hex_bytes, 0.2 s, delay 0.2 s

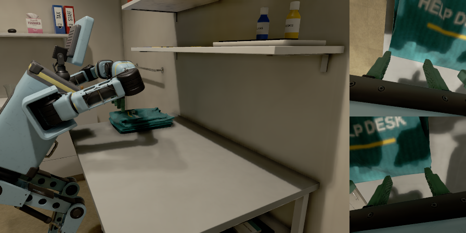R -301 319 1313, 0 100 0, 48 0 -88, 66. L -369 320 1456, 1 100 1, 46 0 -89, 66. Base. Camera 1236, 0 27 96, 100 0 0

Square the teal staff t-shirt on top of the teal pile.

7F57FC8C280080080066A7F17FB8C4800800800665800800800
